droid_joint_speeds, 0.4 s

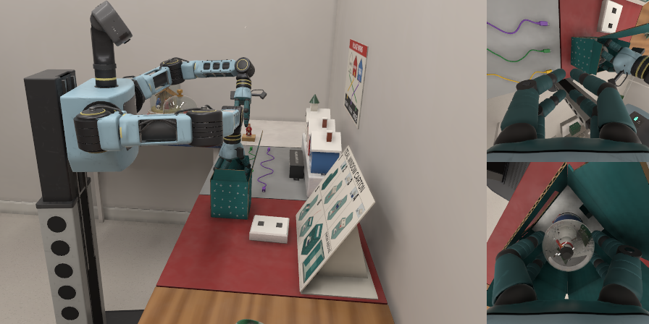R joints 93 8 -99 88 -87 82 -136, 436 44 921, 1 0 -100, 82 57 0, 65, tips 19 -40 131, 19 41 131, -19 41 131, -19 -40 131. L joints 113 63 -106 87 129 -88 104, 483 269 1061, -9 -49 -87, -15 -85 50, 5, tips 19 11 131, 19 -11 131, -19 -10 131, -19 10 131. Torso joints 684. Base. Camera 358 -1272 1466, 8 94 -34, 100 -8 2

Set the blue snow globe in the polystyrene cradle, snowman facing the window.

[-0.04, -0.01, -0.03, -0.01, -0.04, -0.04, 0.02, 0.56, 0.000, 0.000, 0.000, 0.000, 0.000, 0.000, 0.000, 0.000, 0.000, 0.000, 0.000, 0.000, 0.00, 0.00, 0.00, 0.00, 0.00, 0.00, 0.00, 0.95, 0.000, 0.000, 0.000, 0.000, 0.000, 0.000, 0.000, 0.000, 0.000, 0.000, 0.000, 0.000, 0.000, 0.000, 0.000, 0.000]
